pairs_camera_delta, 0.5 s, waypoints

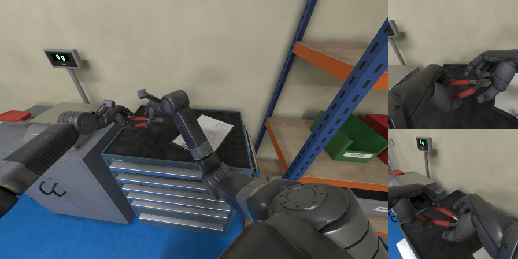R -209 -48 649, -56 63 53, -25 -74 62, 45, tips 15 5 125, 15 88 126, 6 43 74, -10 40 66, -22 39 60. L -265 -35 643, 49 38 78, 29 78 -56, 31, tips 15 -15 124, 16 -77 125, 6 -45 63, -10 -43 56, -22 -42 51. Camera 524, 0 -78 -63

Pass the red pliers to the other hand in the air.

R: position x=-9 y=+10 z=+8 rotation rx=+0.1 ry=-0.1 rz=+0.0 grip=-32 thumb thumb_x=+0 thumb_y=+17 thumb_z=+0 index index_x=+0 index_y=-14 index_z=+0 middle middle_x=+0 middle_y=+0 middle_z=+0 ring ring_x=+0 ring_y=+0 ring_z=+0 little little_x=+0 little_y=+0 little_z=+0 | L: position x=+0 y=+0 z=-1 rotation rx=+0.1 ry=+0.1 rz=-0.1 grip=-15 thumb thumb_x=+4 thumb_y=-30 thumb_z=-7 index index_x=+3 index_y=+29 index_z=-8 middle middle_x=+0 middle_y=+0 middle_z=+0 ring ring_x=+0 ring_y=+1 ring_z=+0 little little_x=+1 little_y=+1 little_z=+0
